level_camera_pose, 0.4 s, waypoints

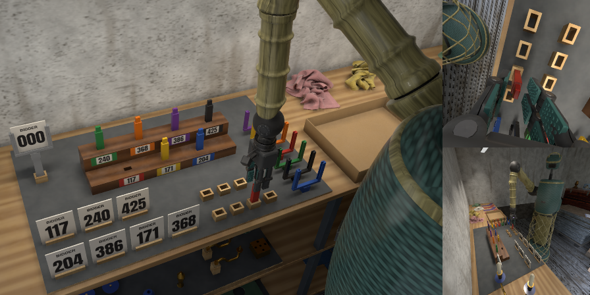R 191 996 992, 0 100 1, -45 -1 89, 32. Base. Camera 1121, 5 66 75, 100 -8 0
R548749498500600501455499589032 B500500500

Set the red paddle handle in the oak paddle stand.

R548753498499600501454499589032
